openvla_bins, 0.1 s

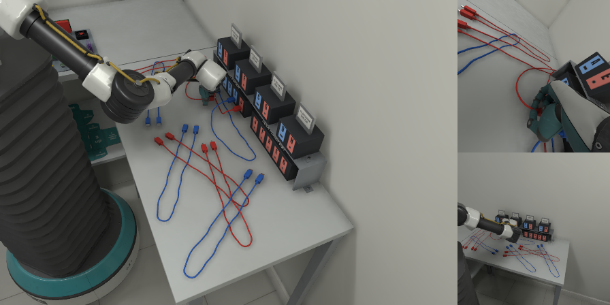R -86 -184 1247, -6 64 77, -8 -77 63, 0, tips 18 37 106, 20 52 108, 7 45 63, -10 43 56, -22 42 51. Base. Camera 825, 6 -66 -75

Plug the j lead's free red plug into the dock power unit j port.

128 130 132 128 127 127 1 128 127 128 128 129 128 128 128 128 128 128 128 128 128 128 128 128 128
